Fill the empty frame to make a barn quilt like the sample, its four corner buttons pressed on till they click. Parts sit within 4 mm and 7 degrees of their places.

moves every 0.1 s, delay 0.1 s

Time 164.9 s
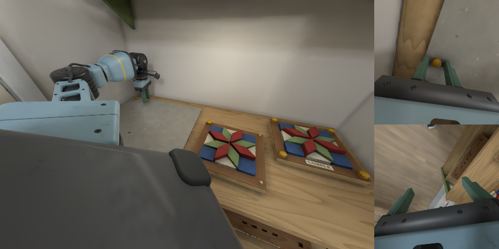C539 R574538223500600500463500593110e580503149 L440592422500600500483500401035e413539349 E568539

hold
hold
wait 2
L500488500
L502476499e501500501
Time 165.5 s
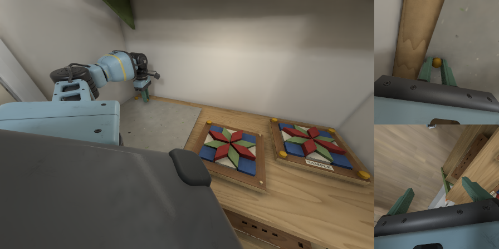C539 R574538223500600500463500593110e580503149 L440592422500600500483500401021e413539349 E568539

L512471492500499500500e500501500
L525472485
L536482478500499500500
L543493474
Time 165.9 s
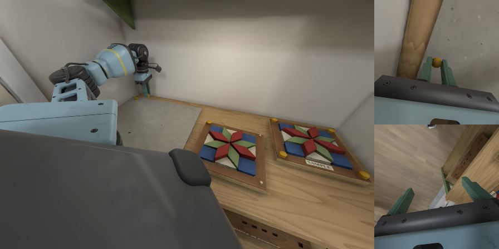C539 R574538223500600500463500593110e580503149 L445581419500600500484500401021e413539349 E568539

L546499472499498500500
L546500472
L546500472500499499500e508505506
L546500473500499499500
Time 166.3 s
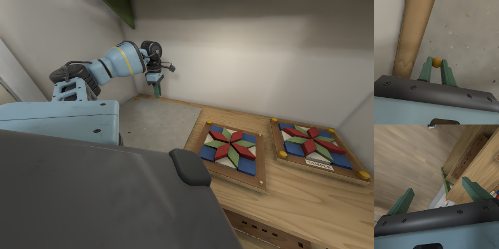C539 R574538223500600500463500593110e580503149 L464579407499600500486500401021e414538350 E568539

L546500473
L546501473499499500500
L546500473499498500500
L545500472
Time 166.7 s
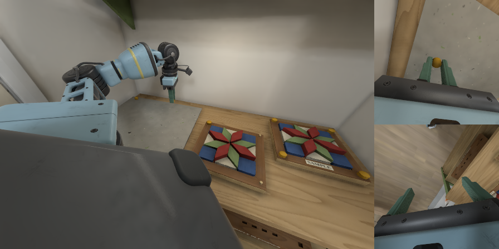C539 R574538223500600500463500593110e580503149 L484580396500600500488500401021e420540354 E568539

L545500472500499500500
L546500473500499499500
L546500473500499499500
L546500473500498500500
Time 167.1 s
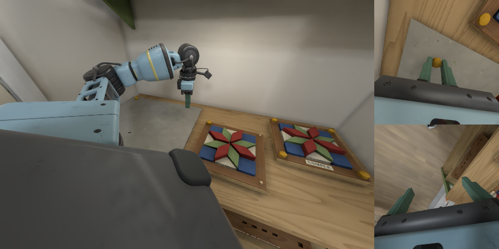C539 R574538223500600500463500593110e580503149 L504580384500600500490500401021e432541360 E568539

L546501473
L546500473499499500500
L545500473499499500500e541503506
L545500473500499499500e543499504
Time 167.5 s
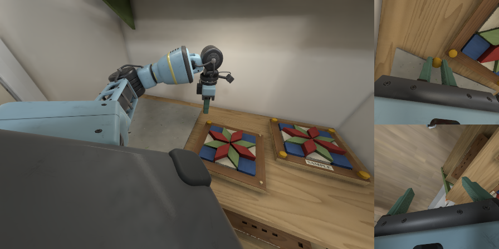C539 R574538223500600500463500593110e580503149 L526580370500600500492500400021e454544365 E568539

L546500473500499499500e544501501
L546500473500498500500
L546500473
L545501473500499500500
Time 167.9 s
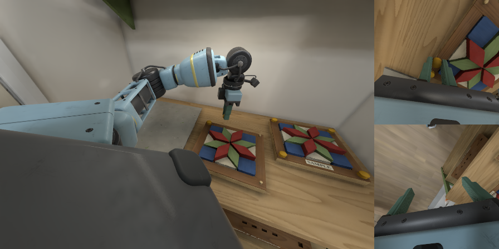C539 R574538223500600500463500593110e580503149 L546580359500600500495500400021e474545364 E568539

L545500473500499499500
L545502474500499499500
L539506477500499500500
L530510482500498500500
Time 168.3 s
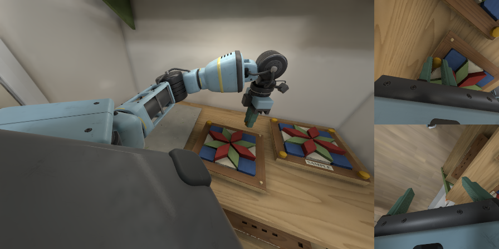C539 R574538223500600500463500593110e580503149 L565580347500600500496500400021e494546359 E568539

L519511489
L510511494
L504507498
hold
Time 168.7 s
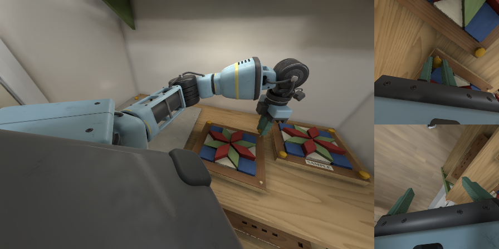C539 R574538223500600500463500593110e580503149 L573585343500600500498500400021e498548356 E568539

hold
hold
L500501500
L501502501
L501504501
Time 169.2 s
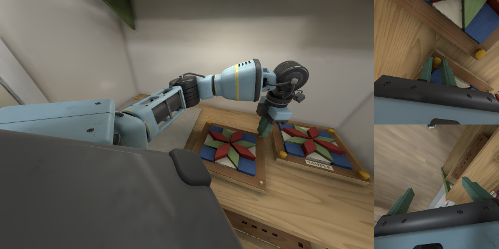C539 R574538223500600500463500593110e580503149 L573586343500600500498500400021e499548356 E568539

L501505500
L500505500
L500505500
hold
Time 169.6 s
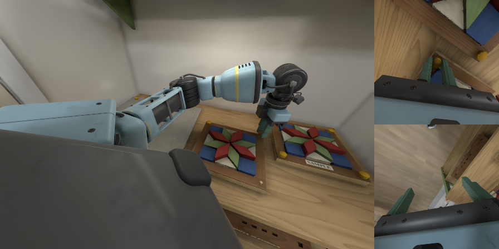C539 R574538223500600500463500593110e580503149 L573587343500600500497500400021e498549356 E568539

hold
hold
L500500500
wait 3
L500500500500500500510
L500500500500500500509
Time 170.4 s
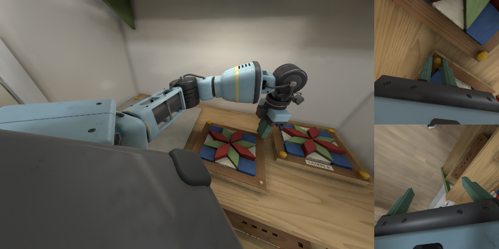C539 R574538223500600500463500593110e580503149 L573587343500600500498500400021e498549356 E568539

hold
hold
L500498500
L500492500
